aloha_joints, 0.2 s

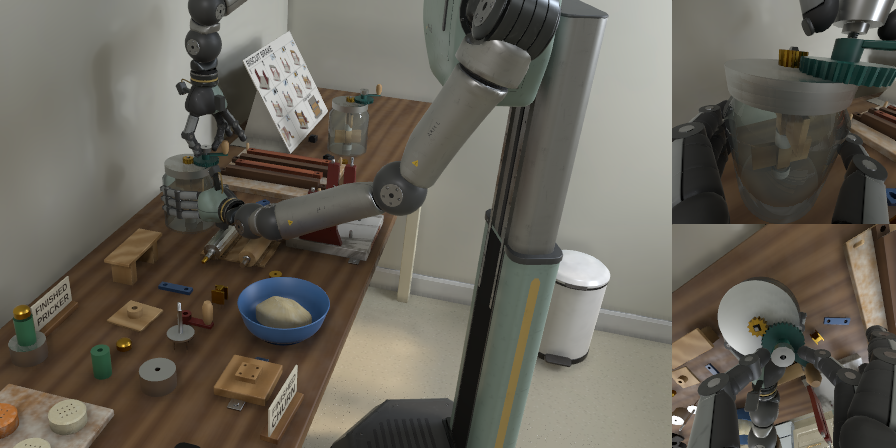R joints 96 26 -115 82 -69 8 -79, 591 -177 193, 0 -1 -100, -69 -72 0, 31, tips 0 -25 144, 23 92 137, 0 24 146, -23 94 136. L joints 20 -5 -30 49 -24 17 87, 627 -166 86, 61 -79 -9, -79 -61 1, 114, tips 0 67 146, 23 -64 147, 0 -64 147, -23 -64 147. Torso joints 926. Base. Camera 475 1311 792, -11 -88 -47, -99 10 6
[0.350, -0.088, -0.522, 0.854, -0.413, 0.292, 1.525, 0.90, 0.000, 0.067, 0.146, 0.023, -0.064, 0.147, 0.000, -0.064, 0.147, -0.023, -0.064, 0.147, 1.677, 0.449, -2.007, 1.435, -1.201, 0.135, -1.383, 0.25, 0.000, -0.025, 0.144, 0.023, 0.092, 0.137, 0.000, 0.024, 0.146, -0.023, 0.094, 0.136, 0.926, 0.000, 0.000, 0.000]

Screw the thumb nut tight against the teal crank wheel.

[0.350, -0.089, -0.523, 0.854, -0.413, 0.293, 1.525, 0.79, 0.000, 0.043, 0.150, 0.023, -0.051, 0.150, 0.000, -0.052, 0.150, -0.023, -0.051, 0.150, 1.713, 0.436, -2.066, 1.450, -1.158, 0.163, -1.737, 0.26, 0.000, -0.025, 0.144, 0.023, 0.101, 0.130, 0.000, 0.024, 0.146, -0.023, 0.101, 0.130, 0.926, 0.000, 0.000, 0.000]
